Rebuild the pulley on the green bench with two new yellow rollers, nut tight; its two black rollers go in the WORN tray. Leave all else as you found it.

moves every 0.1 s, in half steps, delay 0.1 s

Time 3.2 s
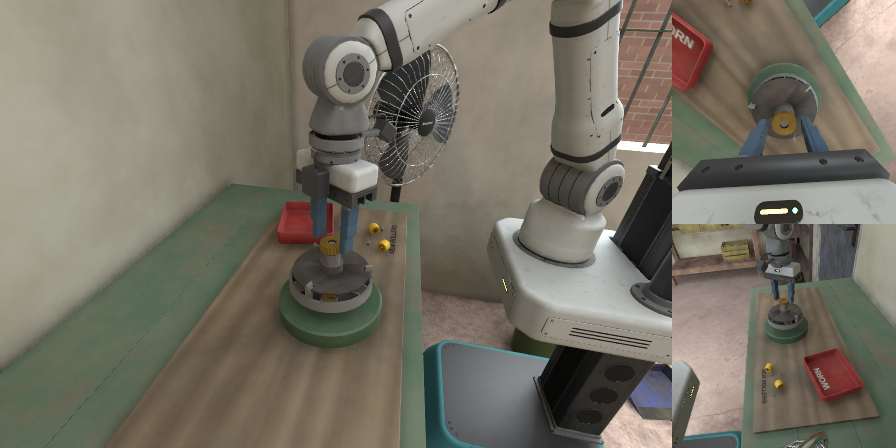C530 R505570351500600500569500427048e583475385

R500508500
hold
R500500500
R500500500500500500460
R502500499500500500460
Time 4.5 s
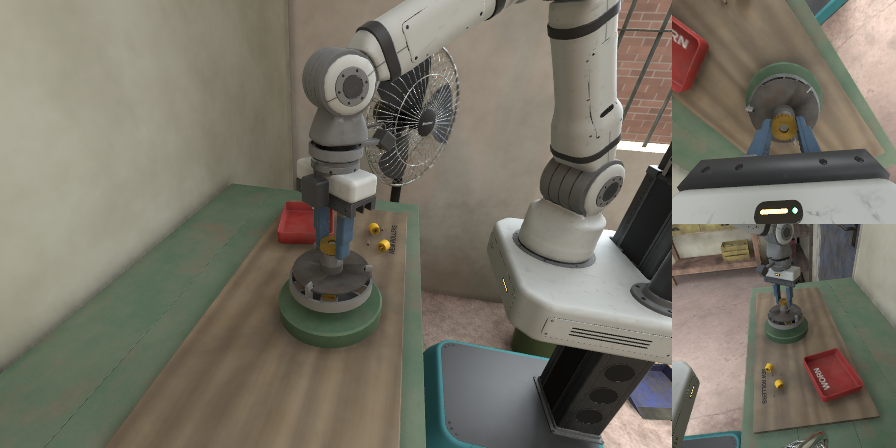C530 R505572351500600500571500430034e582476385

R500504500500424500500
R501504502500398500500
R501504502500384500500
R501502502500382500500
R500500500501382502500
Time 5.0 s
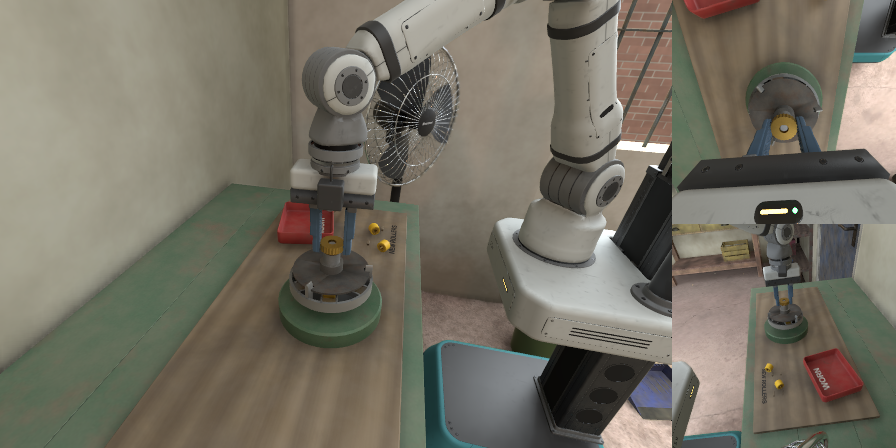C530 R505572351500600500600500507034e582476385

R500500500501380502500
R500500500500380503500
R500500500498382501500
R500500500498382501500
R500500500500382500500
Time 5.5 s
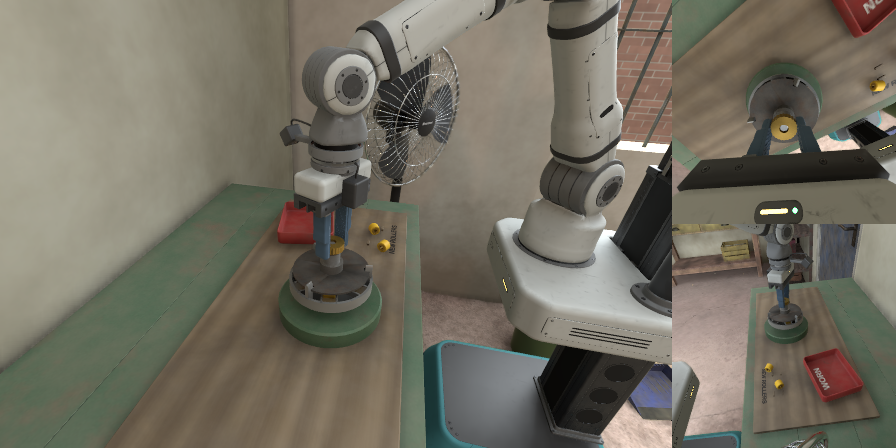C530 R505572351500600500543500590034e582476385

R500500500498382501500
R500500500498382501500
R500500500500382500500
R500500500501382502500
R500500500501382502500
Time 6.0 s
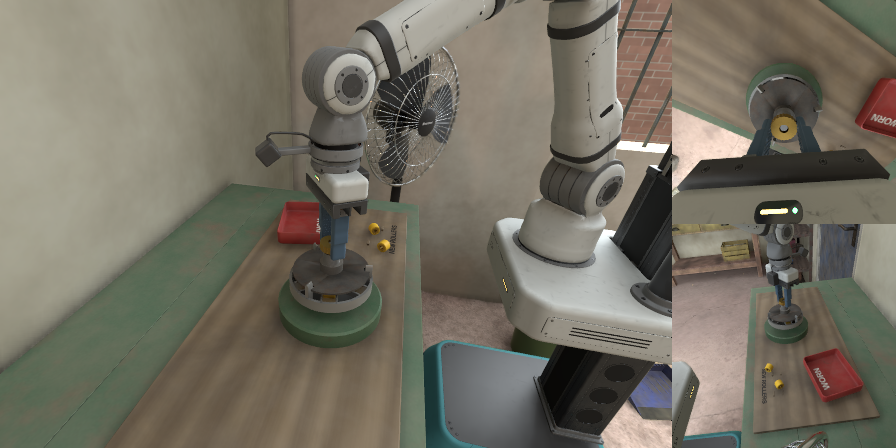C530 R505572351500600500453500588034e582476385

R500500500501382502500
R500500500501380502500
R500500500501380502500
R500500500500382503500
R500500500500382503500
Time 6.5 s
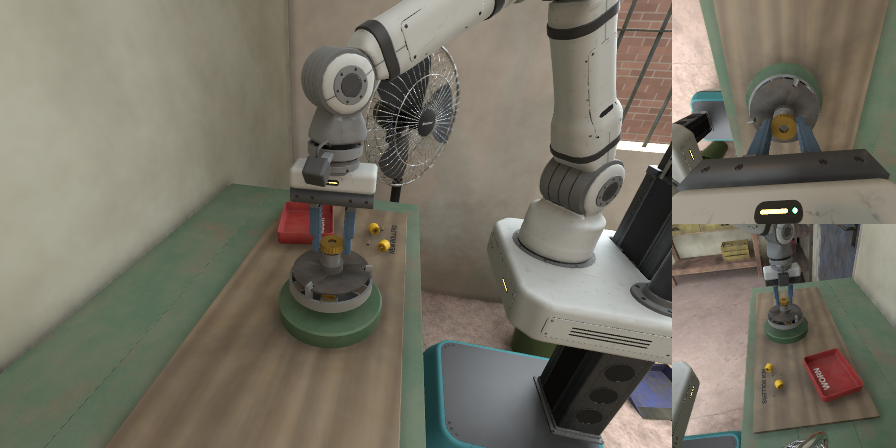C530 R505572351501600500400501493034e582476385

R500500500500382503500
R500500500500382503500
R500500500500382503500
R500500500500382503500
R500500500500384503500
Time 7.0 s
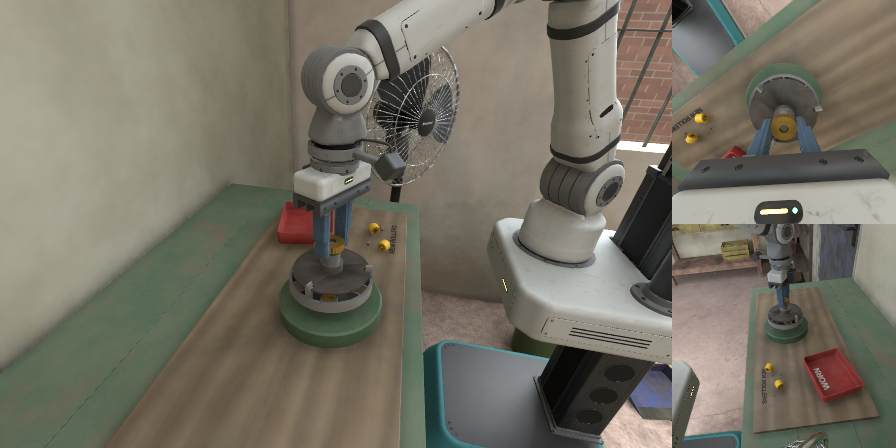C530 R505572351501600500446501416034e582476385

R500500500498390501500
R500500500498412501500
R500500500498440501510
R500500500500470500509
hold
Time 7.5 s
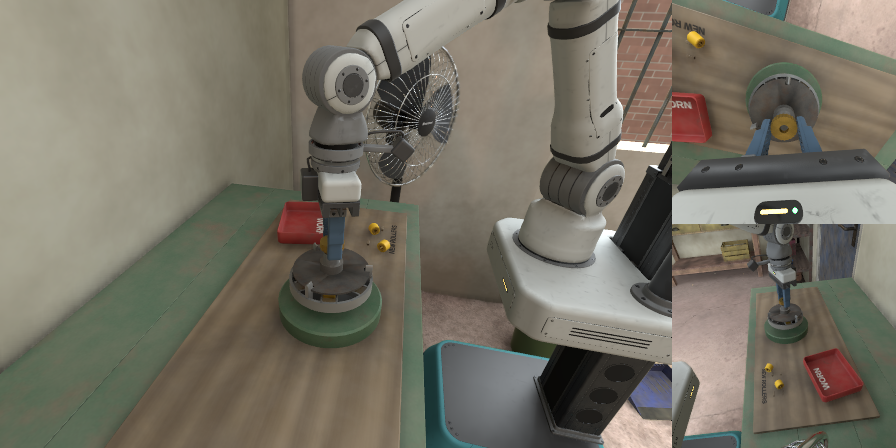C530 R505572351500600500519500402040e582476385

hold
hold
hold
R501500502498530501500
R501498502498564501500
R501498502500592500500
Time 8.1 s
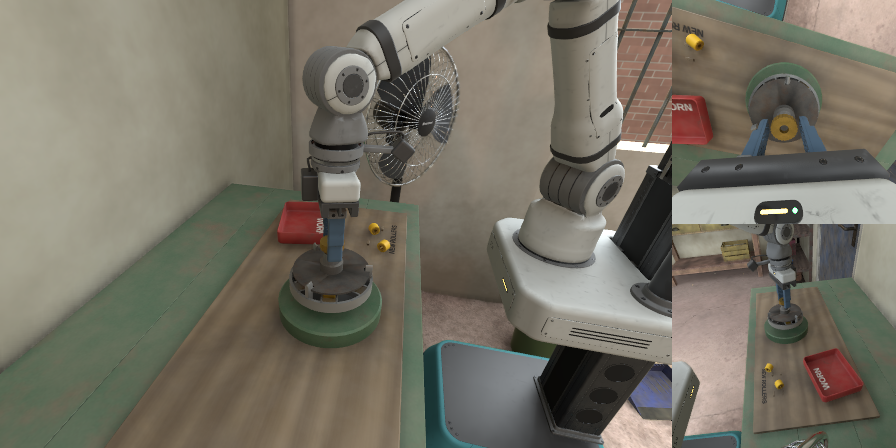C530 R505572351500600500500500400043e583476385

R500498500499606498500
R500500500499614498500
R500500500500616500500
R500500500500616500500
R500500500499616498500
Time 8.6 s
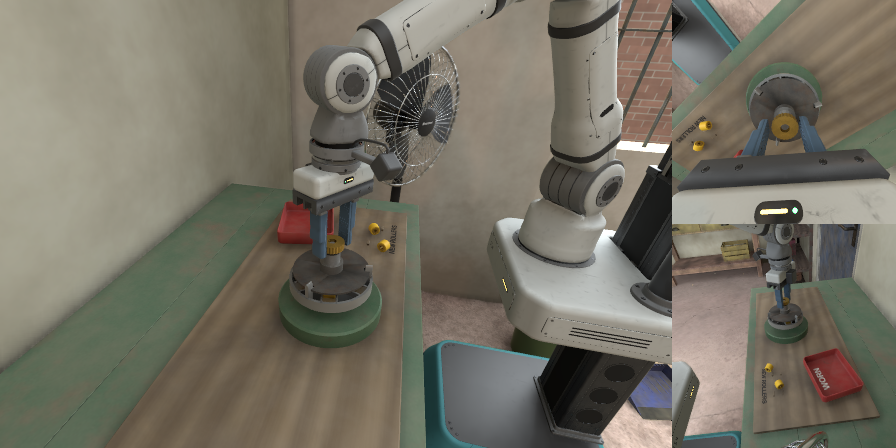C530 R505572351500600500423500436043e583476385

R500498500499618498500
R500500500500616500500
R502500499500616500500
R500500500499616498500
R500498500499616498500
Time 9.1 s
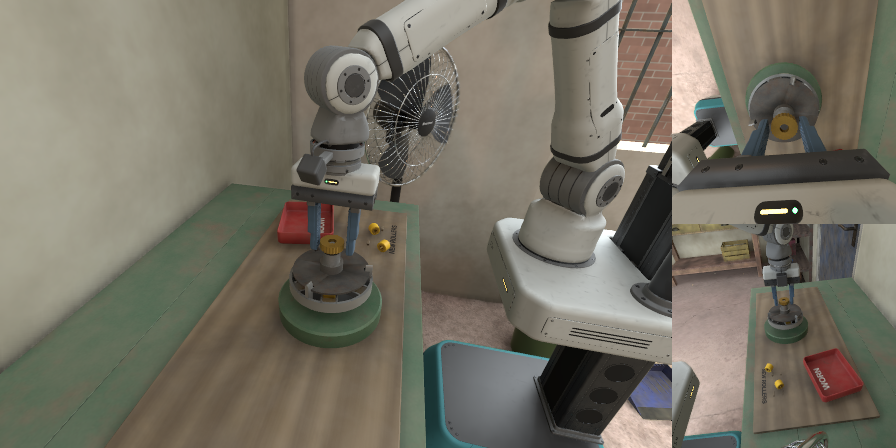C530 R505572351500600500410500543043e583476385

R500500500499616498500
R502500499500616500500
R500500500500618500500
R500500500499618498500
R500500500499616498500
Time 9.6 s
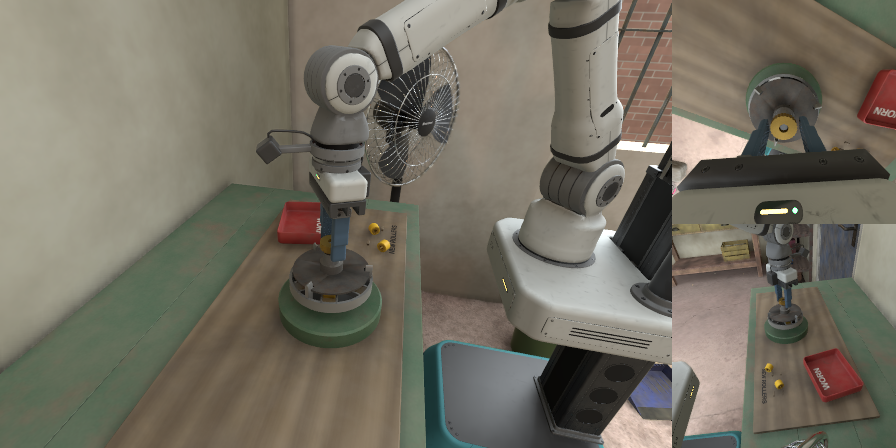C530 R505572351500600500480500598043e583476385

R500500500499616498500
R500500500500616500500
R501498502500616500500
R500498500500616500500
R500500500499616498500
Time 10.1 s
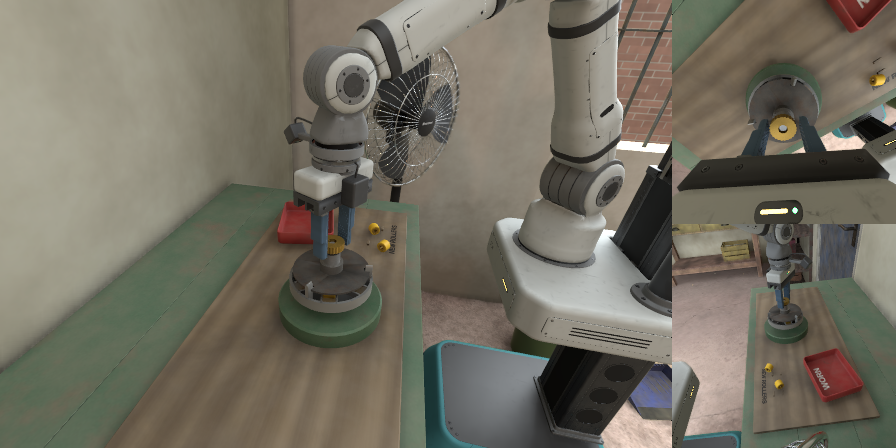C530 R505572351500600500580500560043e583476385

R500500500499616498500
R500500500500616500500
R500500500500616500500
R502500499500616500500
R501500502500610500500
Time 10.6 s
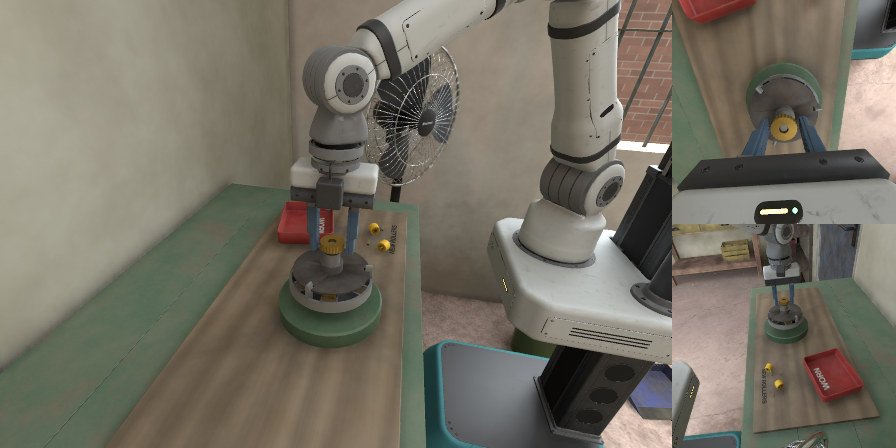C530 R505572351500600500593500463043e583476385

R500498500500586500500
R500498500500558500500
R500500500500528500500
R500500500500510500500
R500500500
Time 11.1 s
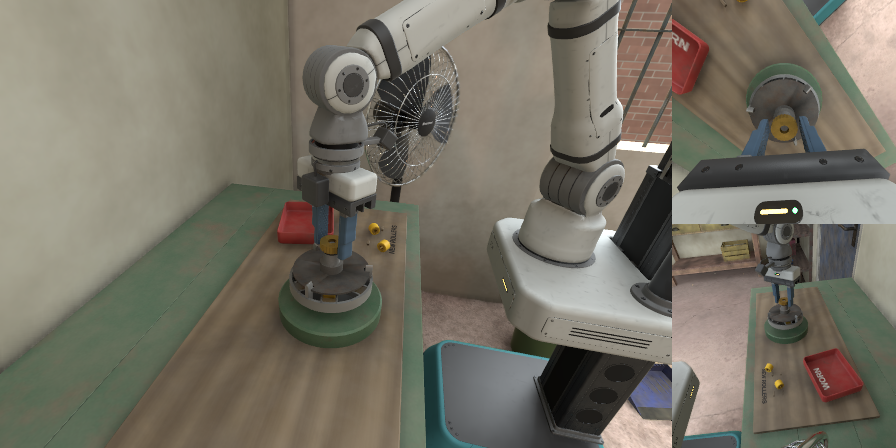C530 R505572351500600500567500426043e583476385

R500500500500500500460
R500500500500498500460
R500500500500498500460
R500500500500500500465
hold
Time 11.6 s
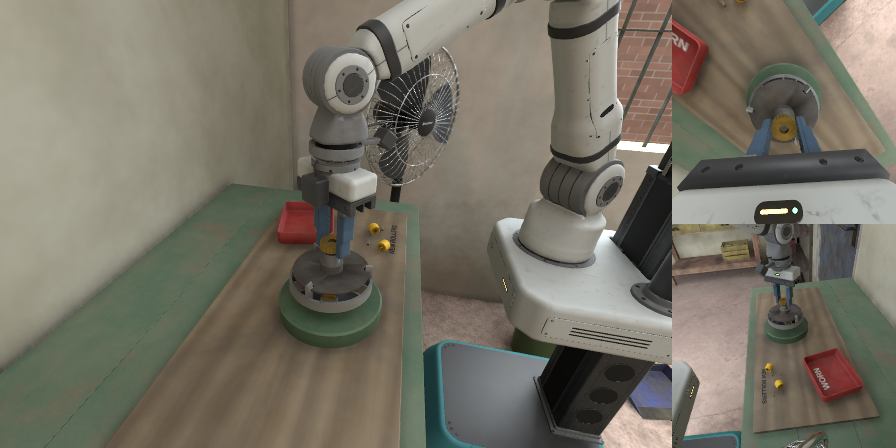C530 R505572351500600500567500426034e582476385

hold
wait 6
R500498500498470501500
R500498500498436501500
R500498500500408500500
R500498500501394502500
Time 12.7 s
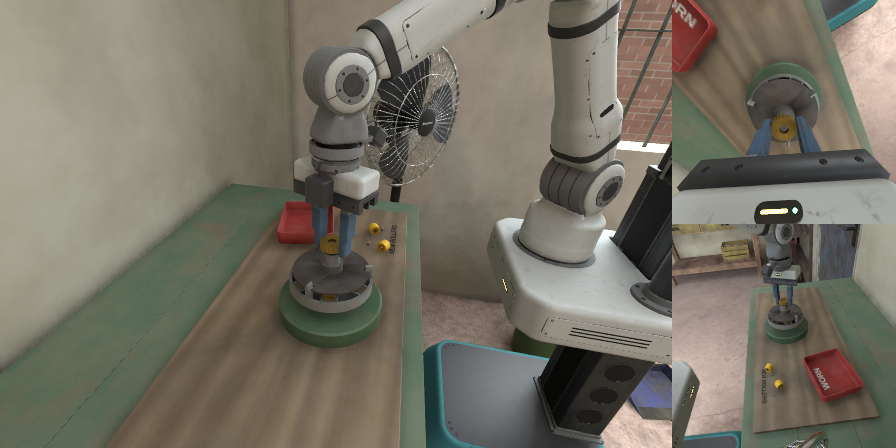C530 R505572351500600500585500447034e583476385

R500498500501386502500
R500498500501384502500
R501498502501382502500
R503498500500382500500
R503498500500384500500
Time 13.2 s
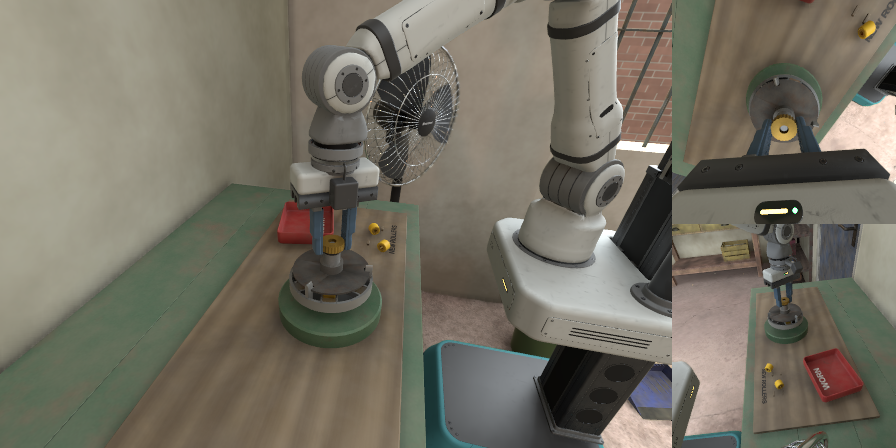C530 R504572351500600500585500553034e583476385

R503498500500384500500
R503498500500384500500
R503498500500384500500
R503498500500384500500
R503498500500382500500
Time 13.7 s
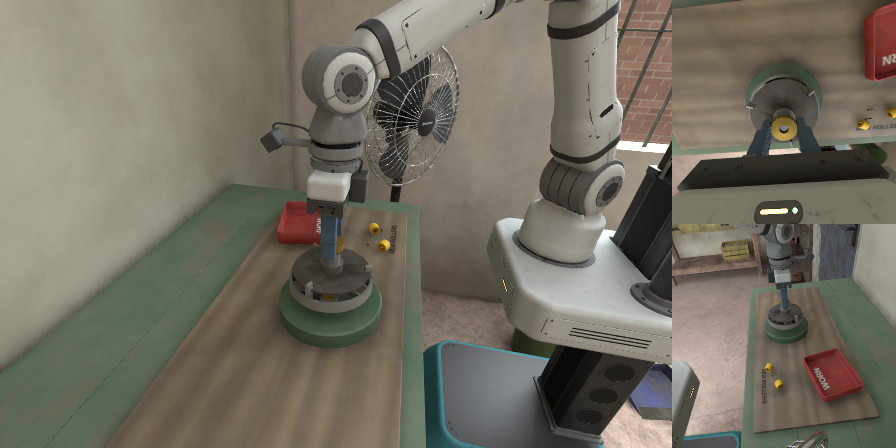C530 R504572351500600500509500600034e582476385

R504498502500382500500
R502498503500384500500
R502500503501384502500
R502500503501384502500
R502500503501384502500
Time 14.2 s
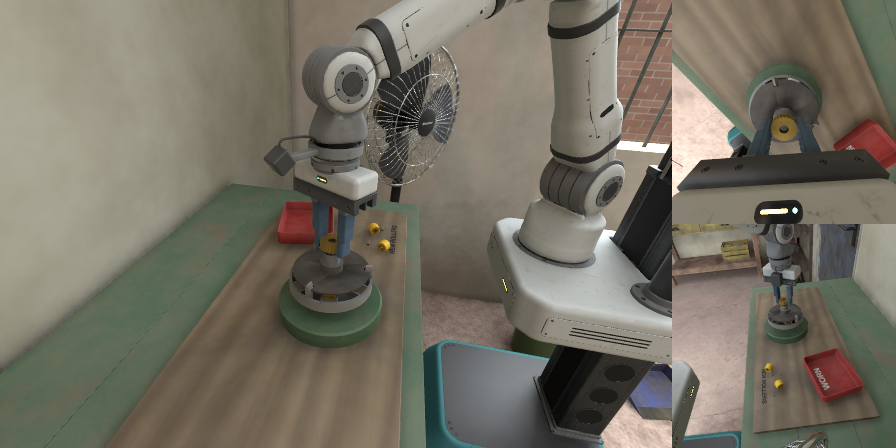C530 R504572351500600500419500559034e583476385

R502500503501384502500
R502500503501382502500
R502500503501382502500
R502500503501384502500
R501500504501384502500
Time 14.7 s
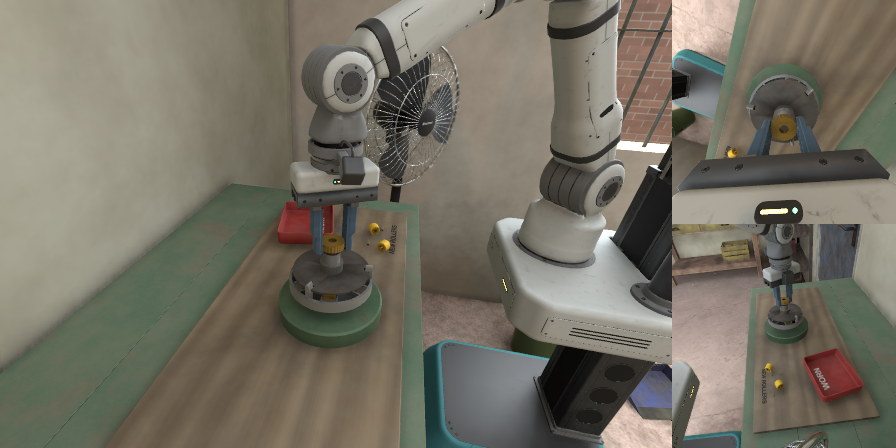C530 R505572351501600500408501461034e582476385

R500500503500384503500
R500500503500384503500
R500500503500384503500
R500500503500390503500
R500500503500414500500
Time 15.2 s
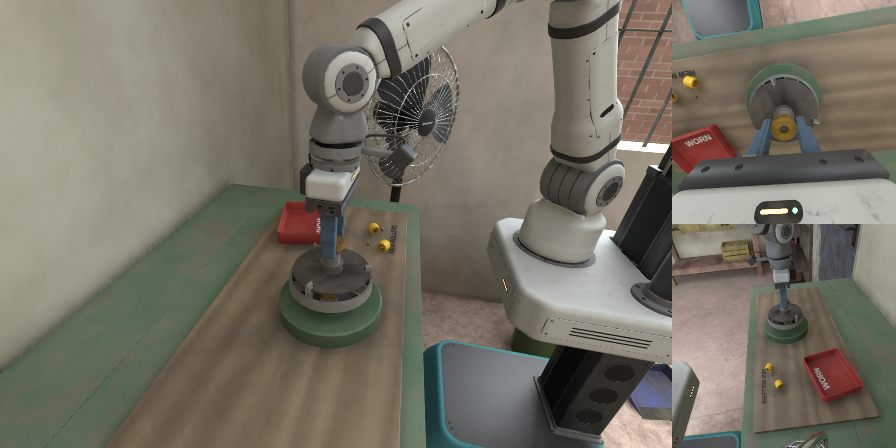C530 R505572351500600500485500401034e583476385

R501500502500442500510
R501500502500472500509
R501500502500490500500
hold
hold
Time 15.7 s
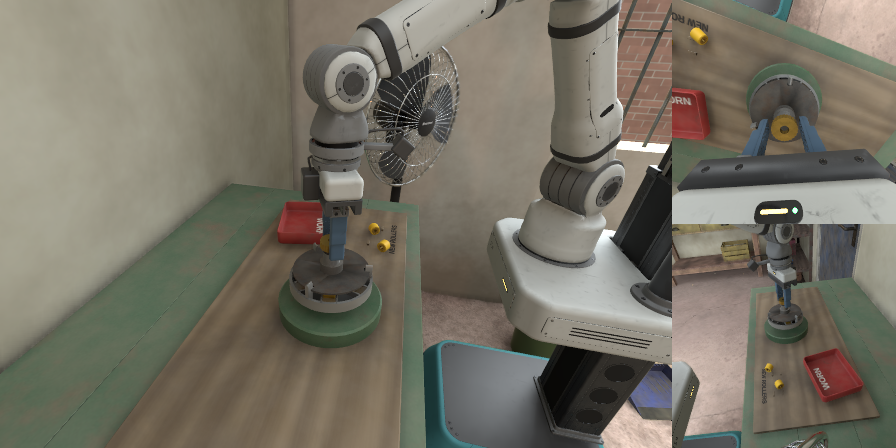C530 R505572351500600500521500402043e583476385

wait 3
R500498500500530500500
R499498498500564500500
R499500498500592500500
R500500500500606500500
R500500500500614500500
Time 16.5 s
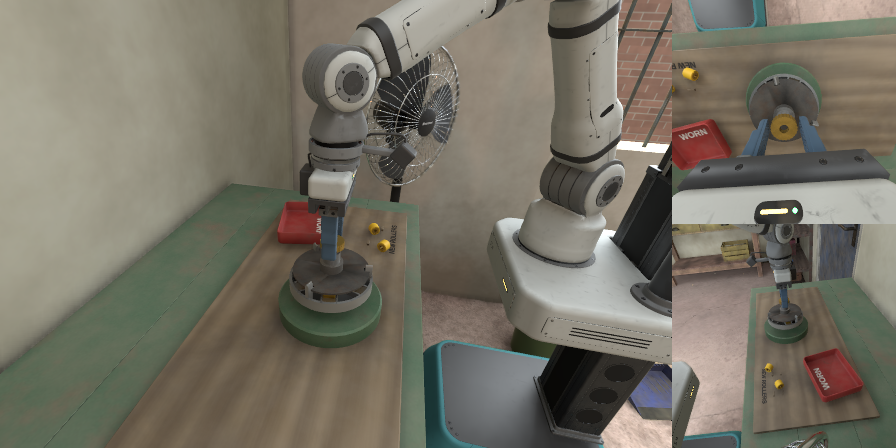C530 R505572351500600500464500407043e583476385

R500498500500616500500
R500500500499616498500
R500500500499616498500
R501500502500618500500
R500500500500618500500
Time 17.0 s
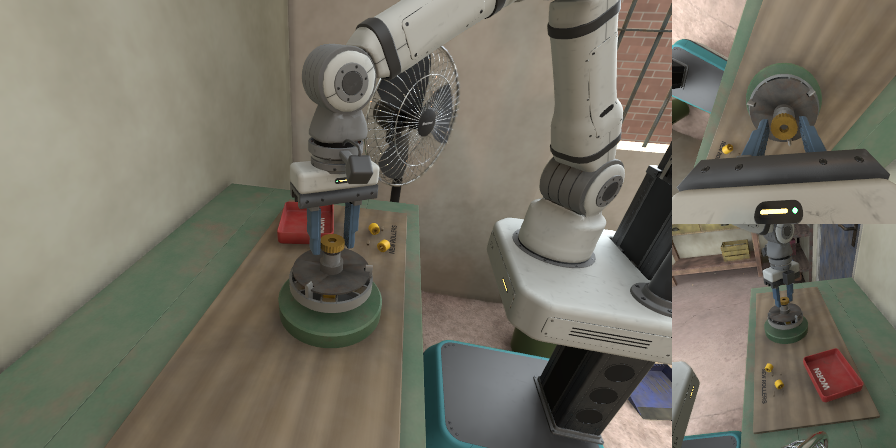C530 R505572351500600500404500472043e583476385

R500500500500616500500
R500500500499616498500
R500500500499616498500
R500498500500616500500
R500498500500616500500
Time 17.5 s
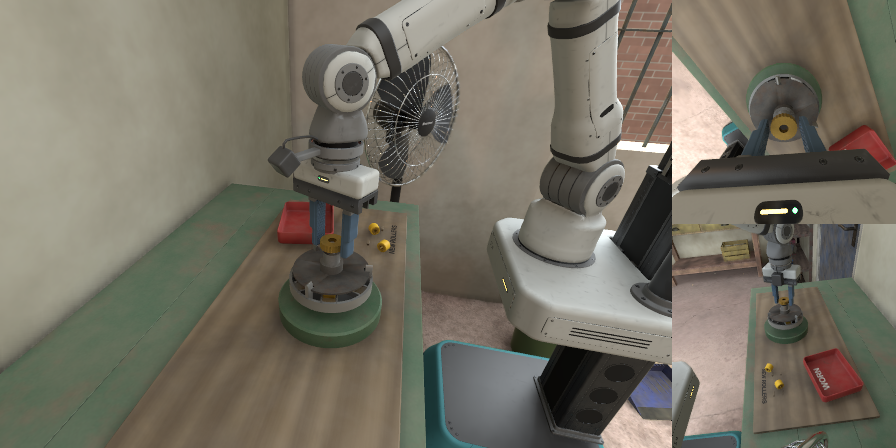C530 R505572351500600500434500575043e583476385

R502500499500616500500
R501500502499616498500
R500500500499616498500
R500500500500618500500
R500500500500618500500
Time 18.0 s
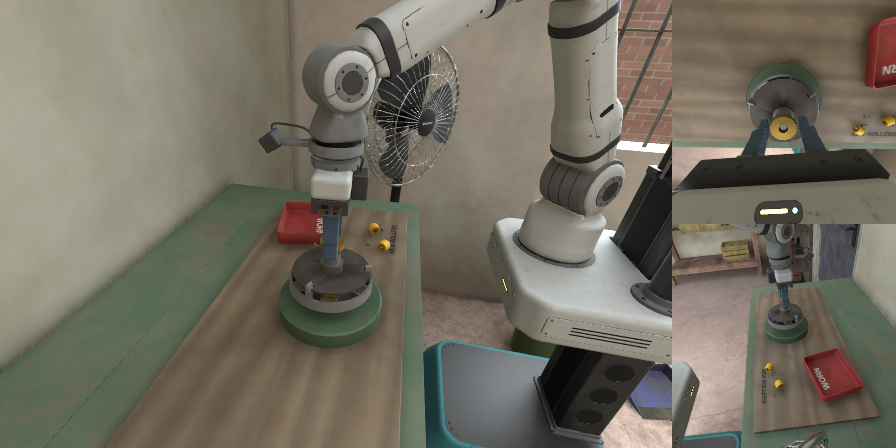C530 R505572351500600500531500595043e583476385

R500500500500616500500
R500498500499616498500
R500500500499616498500
R500500500500616500500
R500500500500616500500
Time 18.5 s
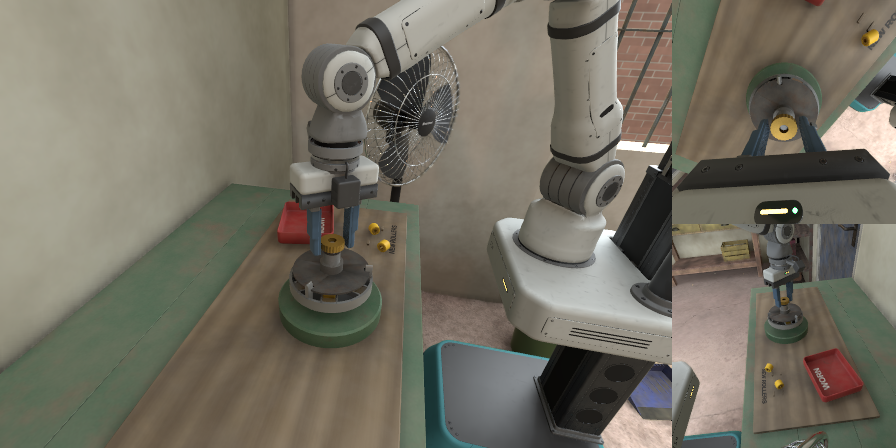C530 R504572351500600500597500523043e582476385

R502498499500616500500
R501498502500614500500
R500500500500608500500
R500500500500586500500
R500500500500558500500
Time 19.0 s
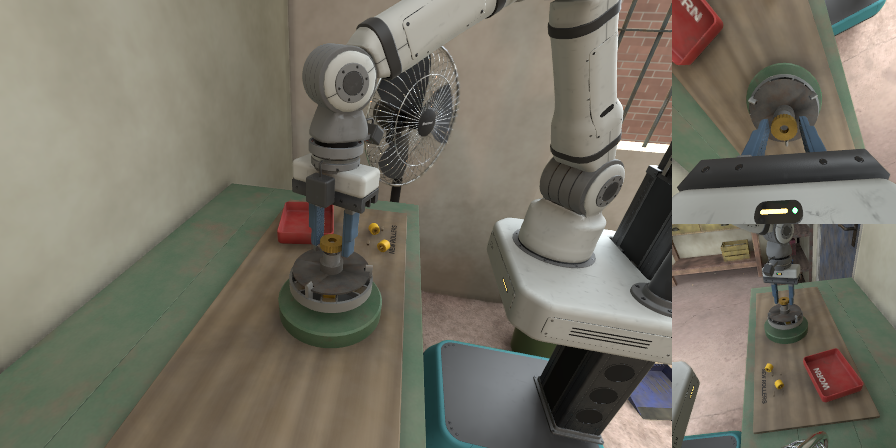C530 R505572351500600500576500435043e583476385

R500500500500530500500
R500500500
hold
R500498500500500500460
R500498500500500500460
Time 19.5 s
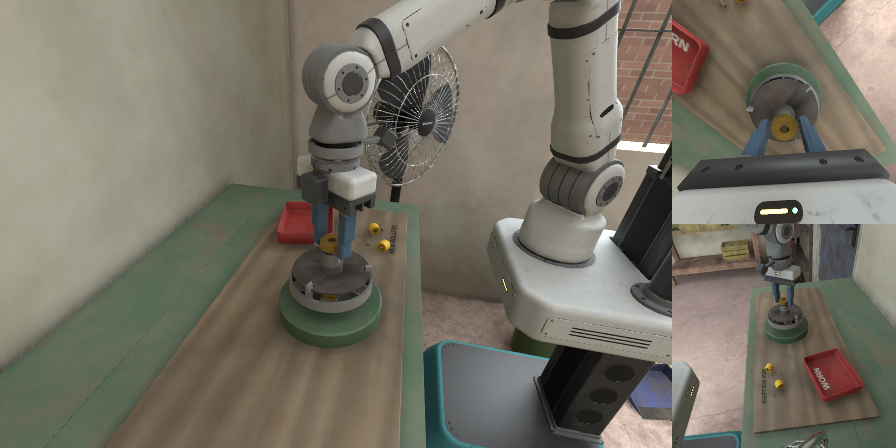C530 R505572351500600500567500425043e583476385

R500500500500500500460
R500500500500500500463
R501500502
hold
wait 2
R501500502500462500500
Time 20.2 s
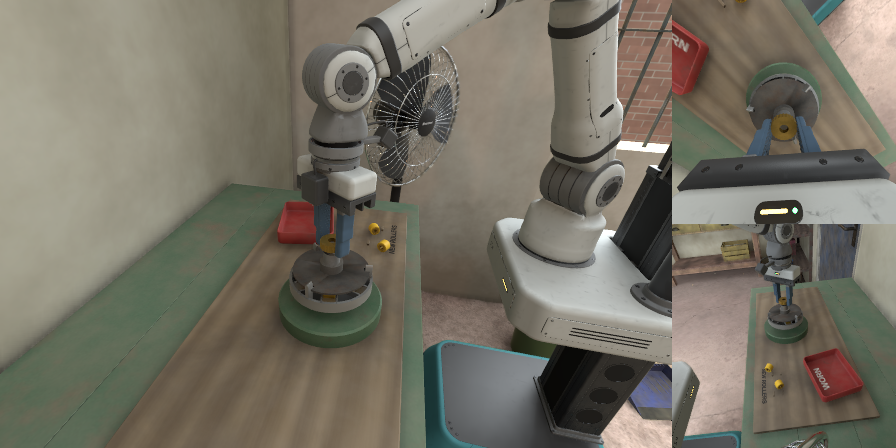C530 R505572351500600500566500425034e583476385

R501500502500424500500
R501500502500400500500
R501500502500394500500
R501500502501390502500
R501500502500388503500
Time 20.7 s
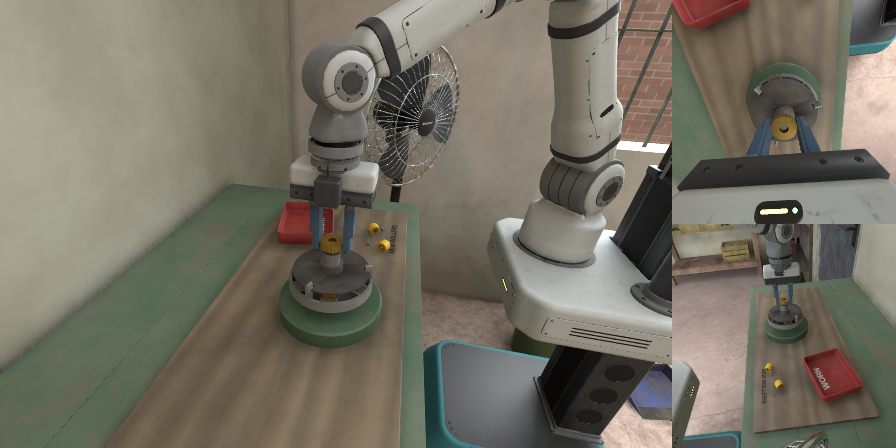C530 R505571351500600500600500496034e583476385

R501500502498386501500
R501500502501386502500
R501500502501388502500
R501500502501388502500
R501500502500388500500
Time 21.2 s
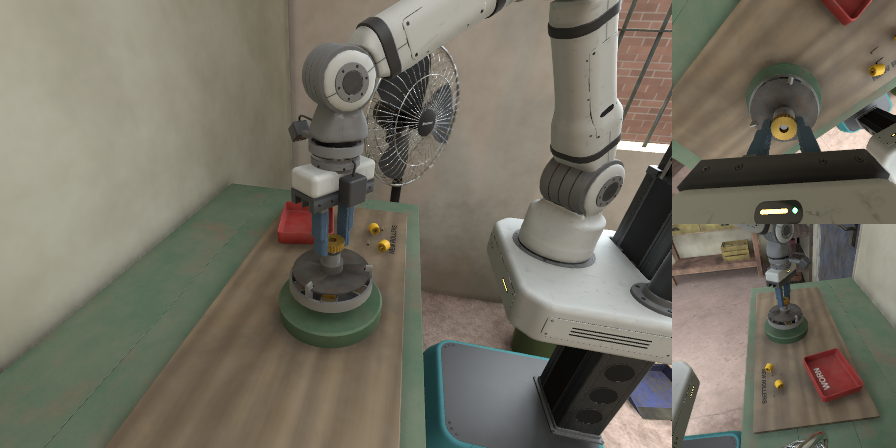C530 R505571351500600500566500575034e583476385

R501500502500388500500
R501500502500388500500
R501500502500388500500
R501500502500388500500
R501500502501386502500
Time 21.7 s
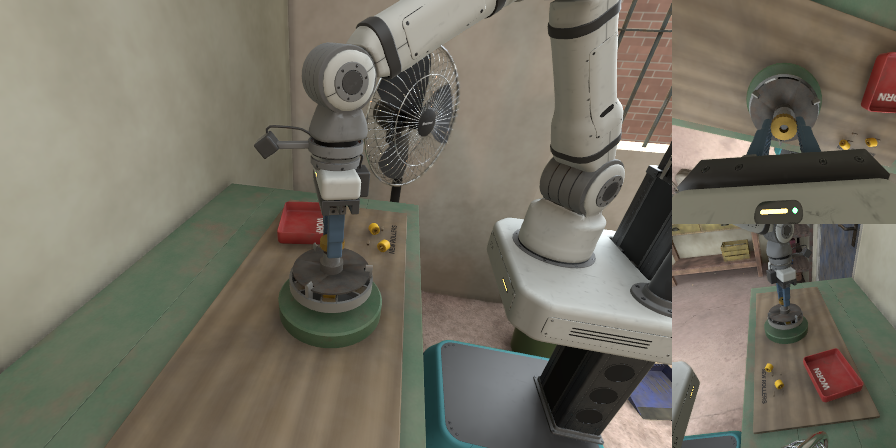C530 R505571351500600500475500597034e583476385

R501500502500386503500
R501500502500388500500
R501500502501388502500
R501500502501388502500
R501500502501388502500
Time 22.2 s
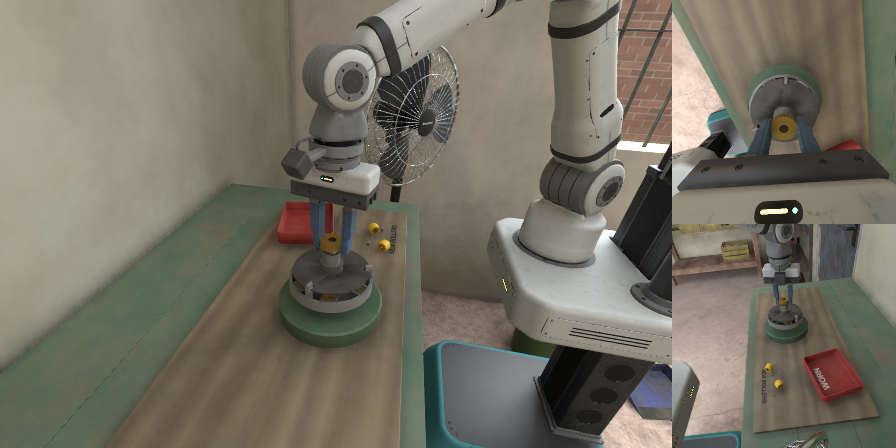C530 R505571351500600499405500532034e583476385

R501500502501388502500
R501500502501388502500
R501500502501390502500
R501498502500390503500
R501498502500388503500
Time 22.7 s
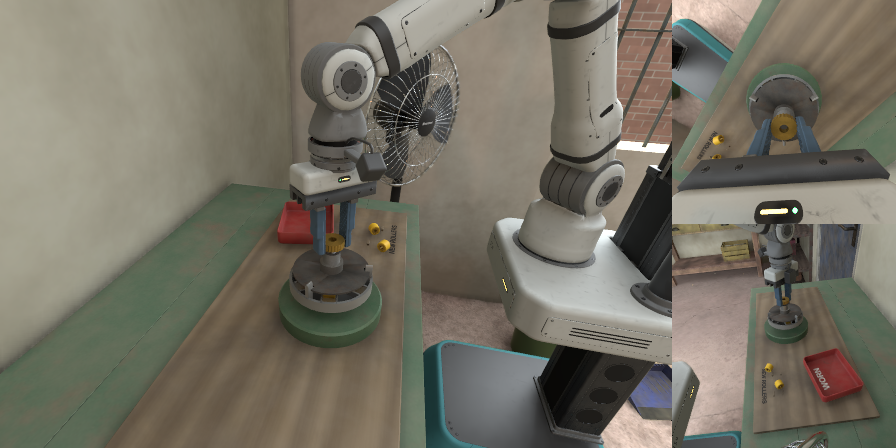C530 R505571351501600500427501432034e583476385

R501496502500388503500
R501494502500390503500
R501494502500396503500
R501494502498408501500
R501494502498442501500
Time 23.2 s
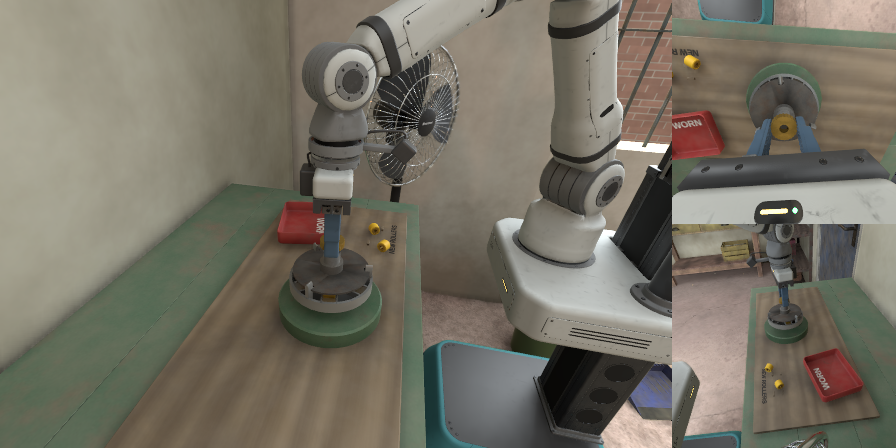C530 R505571351500600500510500401034e583476385

hold
R501494502500496500500
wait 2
R501498502
R500500500498500501510
R500500500500500500508
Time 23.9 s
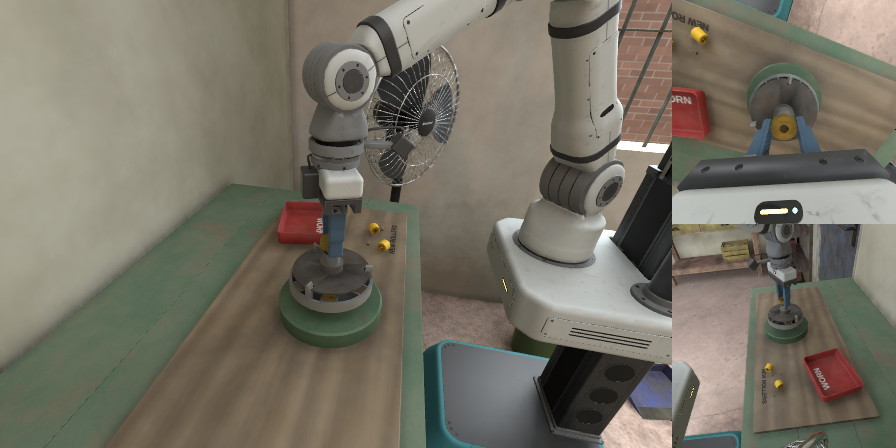C530 R505571351500600500521500402034e583476385

R500500500500502500500
hold
hold
hold
R501500502500530500500
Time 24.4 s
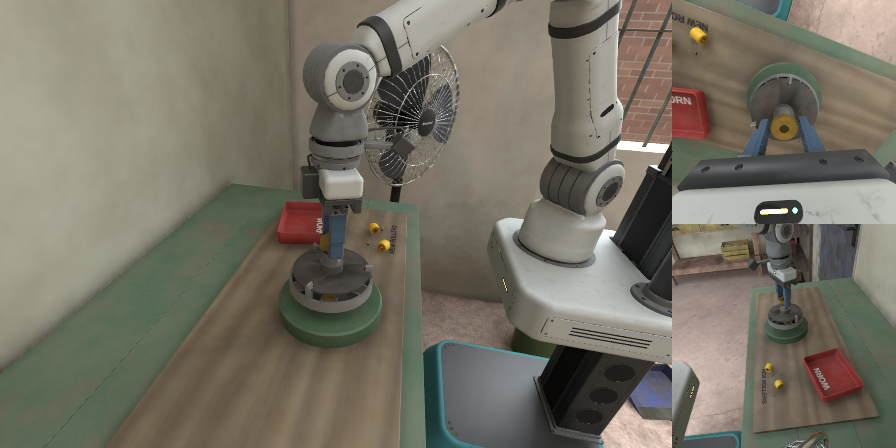C530 R505571351500600500520500402042e583476385

R501500502500562500500
R501498502500590500500
R500498500499604498500
R500500500499612498500
R500500500500614500500
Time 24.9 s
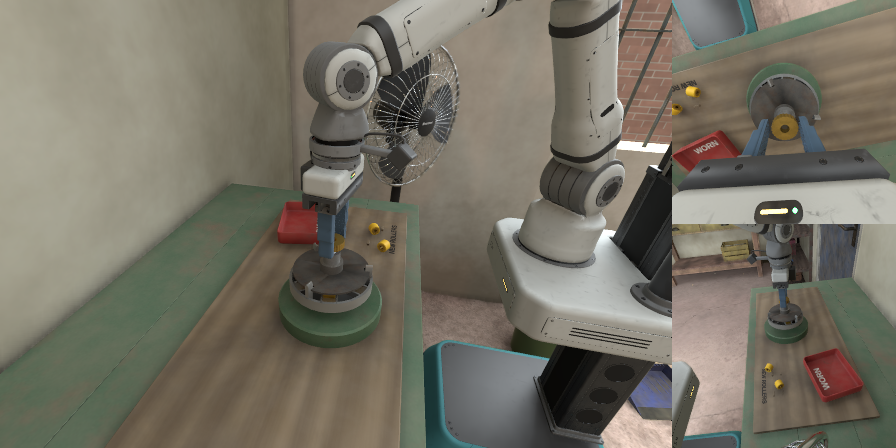C530 R505571351500600500456500410042e583475385

R500500500500614500500
R502500499500614500500
R500500500499614498500
R500500500499614498500
R500498500499614498500
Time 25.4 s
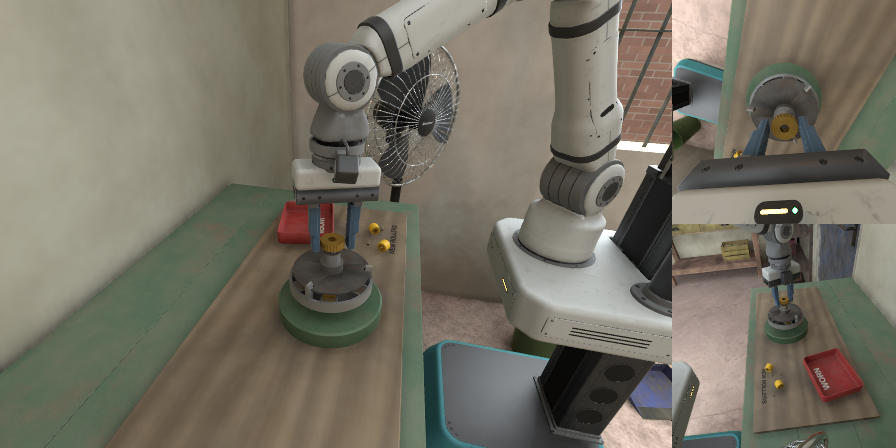C530 R505571351500600500401500490042e583476385

R500500500500614500500
R500500500500614500500
R500500500500612500500
R500498500499614498500
R500498500499614498500
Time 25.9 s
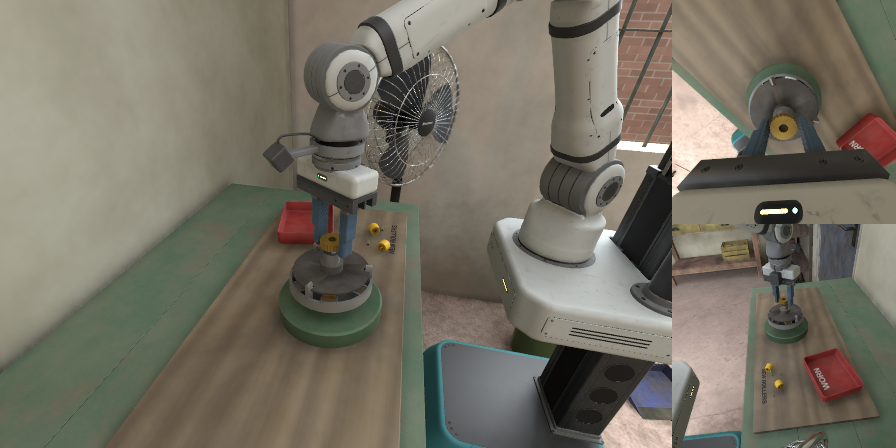C530 R505571351500600500438500578042e583475385

R500500500499614498500
R500500500500614500500
R502500499500614500500
R502500499499614498500
R500500500499614498500
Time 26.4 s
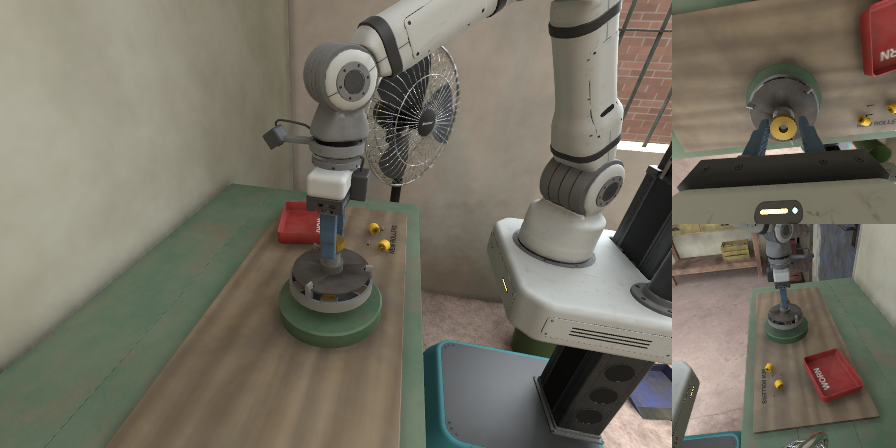C530 R505571351500600500533500594042e583476385

R498500501500614500500
R501500502500614500500
R503498500500612500500
R500498500499612498500
R499500498497606500500
